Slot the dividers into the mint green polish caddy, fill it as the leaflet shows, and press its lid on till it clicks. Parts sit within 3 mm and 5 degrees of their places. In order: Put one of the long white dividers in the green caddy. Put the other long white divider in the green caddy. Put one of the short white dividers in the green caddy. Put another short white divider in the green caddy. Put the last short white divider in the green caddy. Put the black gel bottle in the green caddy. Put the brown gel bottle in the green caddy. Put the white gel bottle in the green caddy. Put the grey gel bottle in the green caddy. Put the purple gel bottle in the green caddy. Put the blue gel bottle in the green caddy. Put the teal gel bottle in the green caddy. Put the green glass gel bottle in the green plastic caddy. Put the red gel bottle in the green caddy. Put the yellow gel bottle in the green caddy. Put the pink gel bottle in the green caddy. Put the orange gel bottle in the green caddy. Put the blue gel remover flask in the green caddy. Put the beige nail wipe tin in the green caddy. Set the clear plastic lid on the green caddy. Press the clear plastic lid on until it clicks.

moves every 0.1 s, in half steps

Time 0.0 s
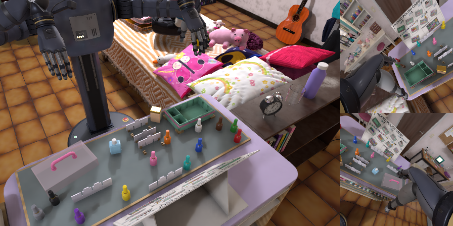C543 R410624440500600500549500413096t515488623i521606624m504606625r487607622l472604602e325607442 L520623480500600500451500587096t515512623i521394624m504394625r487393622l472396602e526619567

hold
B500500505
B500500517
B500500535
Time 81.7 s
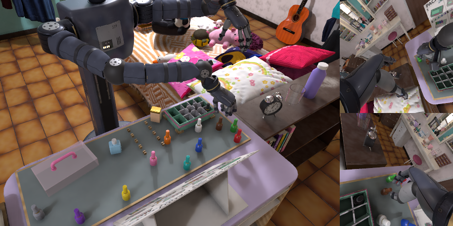C543 R558679447500600500598500479025t515527624i524567626m507567626r490540566l479539560e454630442 L564623488500600500432500573096t515512623i521394624m504394625r487393622l472396602e550619573

R500526500t500505500i500494500m500494500
R500548500
R500546500t500505500i500494500m500493499
R501528499t500505500i500494500m500493499
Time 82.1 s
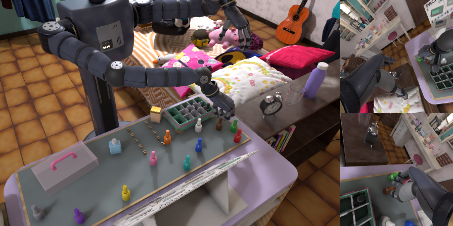C543 R558687447500600500598500480014t515532624i524561626m507561626r490540566l479539560e454634443 L564623488500600500432500573096t515512623i521394624m504394625r487393622l472396602e550619573

R499514499t500505500i500494500m500494500
Rt500505500i500494500m500495500
Rt500499500i500493500m500501500
Rt500505499i499497499m500497499
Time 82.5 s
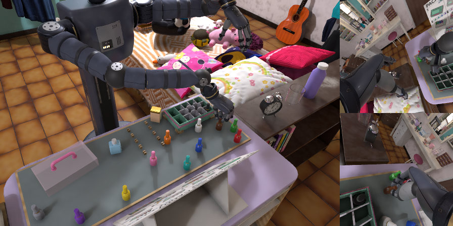C543 R558688447500600500598500480008t515533625i525556627m507557626r490540566l479539560e454635443 L564623488500600500432500573096t515512623i521394624m504394625r487393622l472396602e550619573

Rt501510497i498496498m499495498r500500498l500500498
Rt501509497i498498497m499495498r500500497l501500497
Rt501510497i500500498
R500498500t501508498i500498498m500497499r500500497l501500497
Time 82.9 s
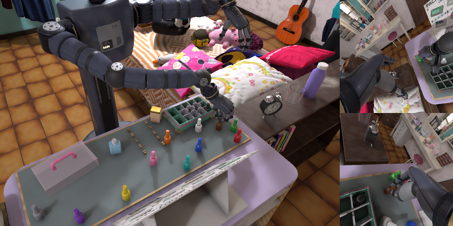C543 R558689447500600500598500480007t515534625i524555626m506556626r490540564l479539557e454635443 L564623488500600500432500573096t515512623i521394624m504394625r487393622l472396602e550619573

R500486500r500500497
R499470501m500496498l500500498
R497448503500502500500r500501498l500501498e498468490
R490432508500506500500e493460483
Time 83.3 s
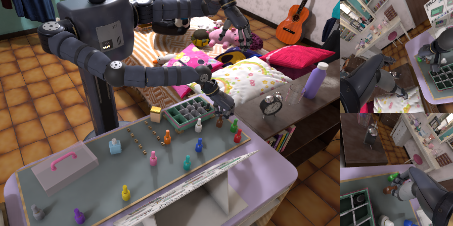C543 R558682447500600500598500479007t515535625i524556626m506556626r491540561l479539554e454631442 L564623488500600500432500573096t515512623i521394624m504394625r487393622l472396602e550619573

R473428521499508499500e481458467
R452438538500510497500r499501498l500501499e471464455
R436462550500510497500t500508497i499496498e466472454
R429488555500510500500t500509497m500495498l500501499
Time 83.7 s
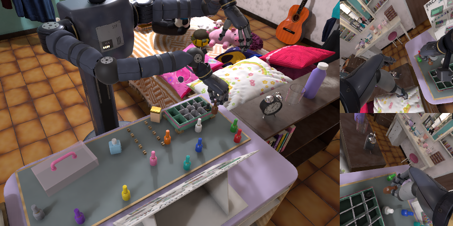C543 R549670454502600499596498472007t515535625i524555626m506556626r490541559l479541553e448623433 L564623488500600500432500573096t515512623i521394624m504394625r487393622l472396602e550619573

R440506548500510500500r500501498l500501499
R457512536500508500500l500501499
R477512520r500501498l500500499
hold
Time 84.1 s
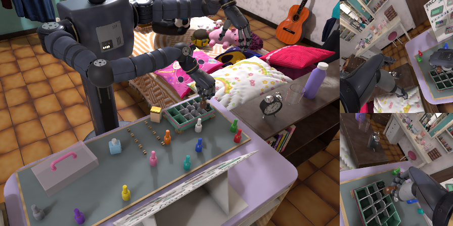C543 R539671462503600499594497467006t515535624i524555625m506556626r490542557l478542552e445624429 L564623488500600500432500573096t515512623i521394624m504394625r487393622l472396602e550619573

hold
hold
hold
R497508503493500502500
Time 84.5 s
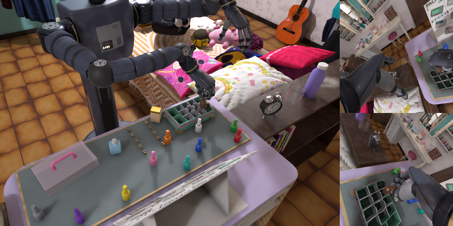C543 R539672462502600499594498467006t515535624i524555625m506556626r490542556l478542551e445624429 L564623488500600500432500573096t515512623i521394624m504394625r487393622l472396602e550619573

R499518504488500505500
R499532504490500505500
R499544501496500502500
R499552499
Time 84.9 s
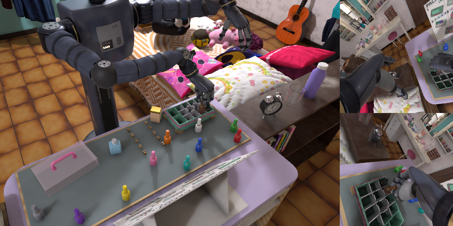C543 R539680463499600493594498467006t515535624i524555625m506556626r490542556l478542551e446626431 L564623488500600500432500573096t515512623i521394624m504394625r487393622l472396602e550619573

R499552499
R500540500e500516503
R500526500
R499512501
